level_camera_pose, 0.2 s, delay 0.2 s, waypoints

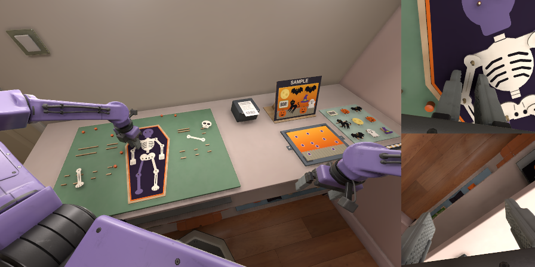R 390 511 172, 0 100 0, -96 0 28, 94. L -310 578 410, 0 100 0, 94 0 -34, 21. Base. Head 16 50. Camera 1410, 0 77 64, 100 0 0
R598628293500600500404500528094 L423645352500600500594500466021 B500500500 E500500

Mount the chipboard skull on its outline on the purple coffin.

L423642353501600500594499466022
